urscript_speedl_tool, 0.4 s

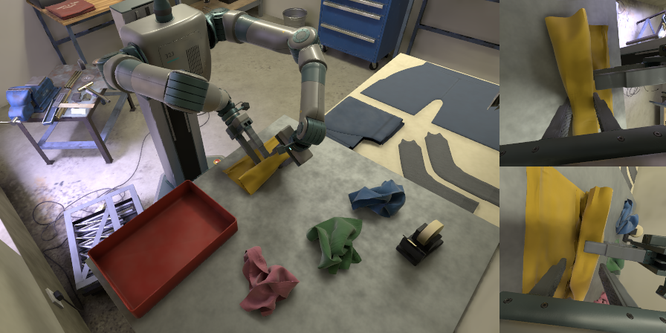R -1 833 814, 56 58 -59, 40 -81 -42, 71. L 57 848 816, -36 85 39, -58 -53 62, 43. Base. Camera 887, -4 73 68, 100 5 0

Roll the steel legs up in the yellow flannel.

speedl(in_tool([-0.068, -0.004, -0.050, 0.52, 0.00, 0.00]), a=5) # right
rq_move(133) # right
speedl(in_tool([0.000, 0.000, 0.000, 0.00, 0.00, 0.00]), a=5) # left
rq_move(190) # left
set_base([0.000, 0.000, 0.000])
